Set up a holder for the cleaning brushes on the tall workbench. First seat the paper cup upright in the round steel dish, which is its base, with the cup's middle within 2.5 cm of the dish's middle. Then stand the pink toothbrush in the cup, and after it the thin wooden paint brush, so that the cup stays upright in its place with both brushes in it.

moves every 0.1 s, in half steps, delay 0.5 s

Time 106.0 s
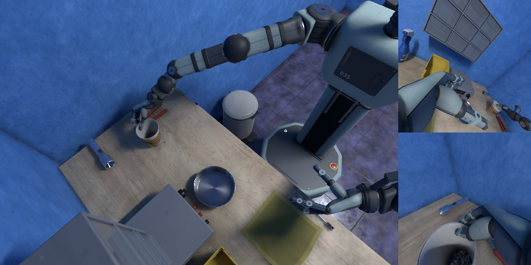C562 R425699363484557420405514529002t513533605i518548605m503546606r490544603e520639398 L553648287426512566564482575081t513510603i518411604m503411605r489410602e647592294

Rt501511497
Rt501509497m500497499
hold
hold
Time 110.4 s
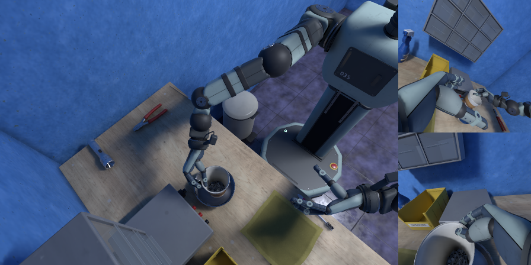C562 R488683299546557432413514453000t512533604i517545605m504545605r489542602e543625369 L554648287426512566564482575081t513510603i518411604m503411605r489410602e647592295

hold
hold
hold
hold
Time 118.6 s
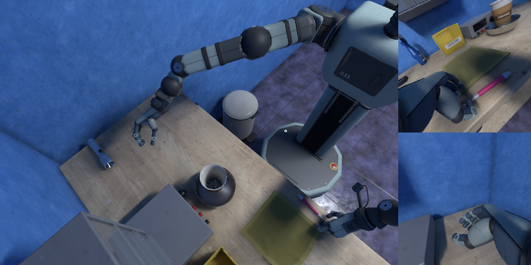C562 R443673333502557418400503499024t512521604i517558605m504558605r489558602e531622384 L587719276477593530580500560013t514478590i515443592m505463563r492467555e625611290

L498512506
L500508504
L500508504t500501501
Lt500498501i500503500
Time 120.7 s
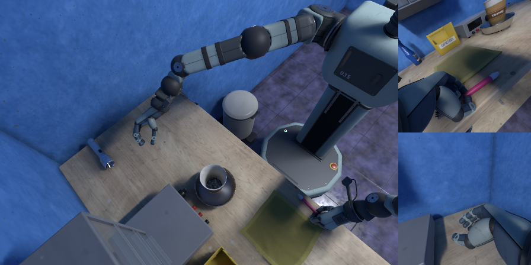C562 R443673334502557418400503499024t512521604i517558605m504558605r489558602e531622384 L583724281477593530580501560001t515472590i516453592m505463562r492467555e621615291

Lm500500497r500500498
L504504502
L504502502
L504494502m500500498r500500498
L502484502498502498500
L496468502494506498500t500495498i501505497m500499498r500499498
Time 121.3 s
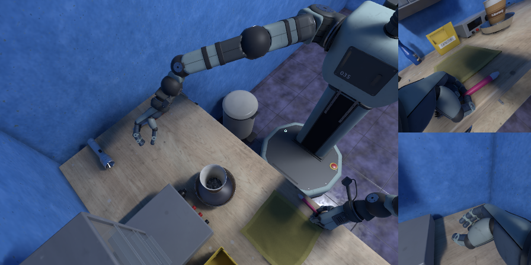C562 R443673333502557418400503499024t512521604i517558605m504558605r489558602e531622384 L583724281477593530580500560000t516471589i516454590m505463558r492466552e621615291

L490454504490512496500t500497499i500502499
L480444508486520496500t500498499m500499500
L472436508480526494500m500500501r500499500
L466434511478528494500
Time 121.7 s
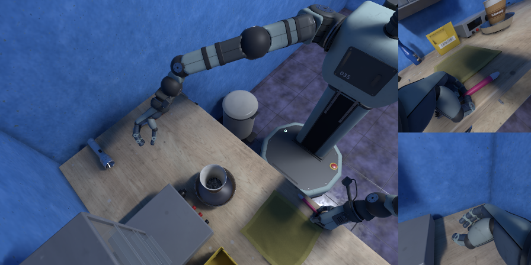C562 R442673333503557418400503499024t512521604i517558605m504558605r489558602e531622384 L583723282478593530580500560000t515471589i516454591m505463555r492466550e621614291

L462436511478530494500m500501501r500499501
L458438513476530496500
L454442513476530498500
L452444513476530500500
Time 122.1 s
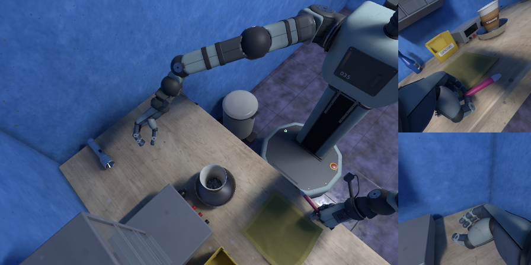C562 R443673333502557418400503499024t512521604i517558605m504558605r489558602e531622384 L581715282482595525585502552001t515472590i516454591m505462553r492466548e620606298

L452448513476528500500e495480538
L450450513476528502500e502484528
L448452515476528504500e508486514
L446456515476528504500e506490508
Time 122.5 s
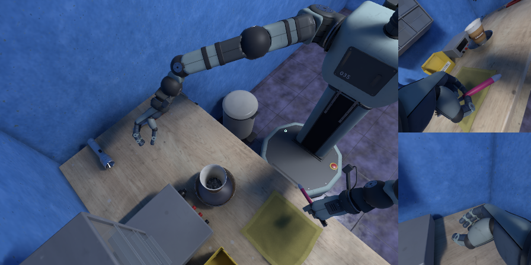C562 R443673333502557418400503499024t512521604i517558605m504558605r489558602e531622384 L574703283490599513594505534001t515472590i516454591m505463554r492465549e617595311

L444458513476528506500e506496500
L444462513478530508500e500502496
L442464513478530510500e490508500
L440468515478528512500e484512504
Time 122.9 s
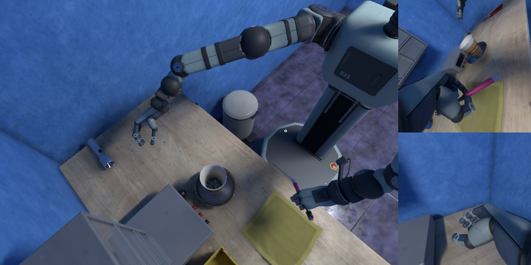C562 R442673333502557418400503499024t512521604i517558605m504558605r489558602e531622384 L561690286490599495599510509001t515472590i516454591m505463555r492464549e617590320

L438470515478528514500e488516492
L436472515478528514500e490518480
L436476513480528514500
L436480513480528516500
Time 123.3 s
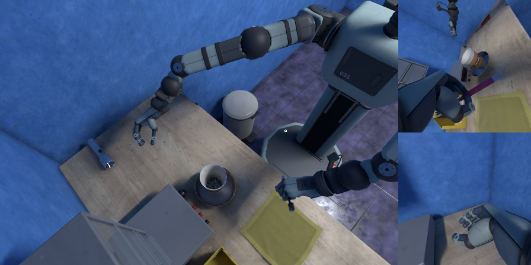C562 R443673333503557418400503499024t512521604i517558605m504558605r489558602e531622384 L548681288483597481598514485001t515472590i516454591m505463555r492464549e618588322

L434484515482528518500t501497499m500500501
L432484517482528520500
L430486515484528522500
L430490513486528522500t501496499m500499500
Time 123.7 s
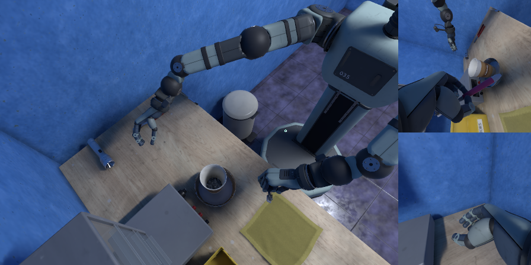C562 R442673334502557418400503499024t512521604i517558605m504558605r489558602e531622384 L535675291471591471592518464001t515472590i516454591m506463555r492464549e616590321

L428494513486528522500t501495498i501504498m500499499r500500499
L432494513488526522500m500499498
L438496513490522520500t501494497i501505497r500499498
L452496511492518516500i501506497
